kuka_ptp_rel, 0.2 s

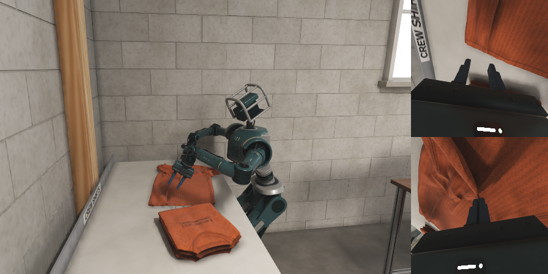R joints 75 75 -78 128 83 -65 92, 406 -230 854, 29 32 -90, -56 -71 -43, 2. L joints 84 63 -75 115 69 -79 -42, 511 271 924, 51 -4 -86, -86 6 -51, 40. Torso joints 288. Base. Camera 555 1727 1527, -14 -96 -23, -99 14 0

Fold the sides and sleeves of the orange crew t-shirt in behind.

R: PTP_REL {A1 -0.87, A2 1.27, A3 -0.15, A4 0.08, A5 0.67, A6 1.98, A7 -2.59}
R: GRIP(1.6)
